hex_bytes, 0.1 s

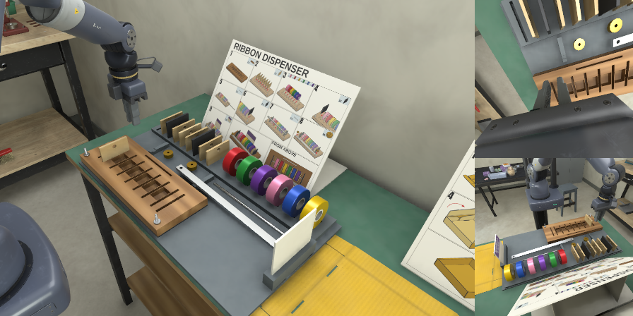R -276 519 835, 0 100 -1, 69 -1 -72, 16. Base. Camera 637, 1 61 79, 100 -1 0

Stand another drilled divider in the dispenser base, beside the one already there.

93A7E3800800800800DBB800800800
